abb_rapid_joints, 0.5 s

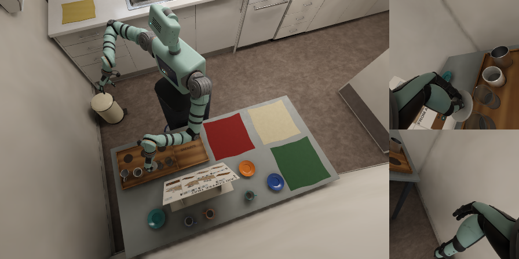R joints 30 84 -34 134 73 -81 87, 399 -294 1061, 0 1 -100, 100 0 0, 72, tips 13 -3 105, 18 81 105, 3 82 106. L joints 26 21 -4 106 42 -128 91, 497 312 996, -1 0 -100, -78 -62 1, 5, tips 13 -28 104, 17 -43 106, 3 -49 105. Torso joints 355. Base. Camera 431 667 2066, -25 -31 -92, -75 66 -2
T_ROB_R: MoveAbsJ [30.3,83.7,-34.2,134.4,72.7,-80.6,86.6], vmax, fine, tool0;
T_ROB_R: g_MoveTo 71.9;
T_ROB_R: Set_thumb [12.9,-3.1,104.7];
T_ROB_R: Set_index [17.9,81.3,105.3];
T_ROB_R: Set_middle [3.3,81.6,105.6];
T_ROB_L: MoveAbsJ [25.6,21.1,-4.0,105.9,42.5,-128.3,90.9], vmax, fine, tool0;
T_ROB_L: g_MoveTo 5.5;
T_ROB_L: Set_thumb [13.4,-28.3,103.9];
T_ROB_L: Set_index [17.3,-43.4,105.5];
T_ROB_L: Set_middle [3.3,-49.3,105.4];
Set_torso [354.9];
Set_base [0.0,0.0,0.0];

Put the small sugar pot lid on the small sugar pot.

T_ROB_R: MoveAbsJ [30.2,83.8,-34.2,134.5,72.6,-80.5,86.7], vmax, fine, tool0;
T_ROB_R: g_MoveTo 72.1;
T_ROB_R: Set_thumb [13.0,-3.0,104.7];
T_ROB_R: Set_index [17.9,81.4,105.3];
T_ROB_R: Set_middle [3.4,81.7,105.6];
T_ROB_L: MoveAbsJ [40.1,19.7,-13.7,80.9,34.4,-112.5,92.4], vmax, fine, tool0;
T_ROB_L: g_MoveTo 0.0;
T_ROB_L: Set_thumb [14.0,-39.4,101.0];
T_ROB_L: Set_index [16.9,-39.0,103.9];
T_ROB_L: Set_middle [4.0,-43.3,102.6];
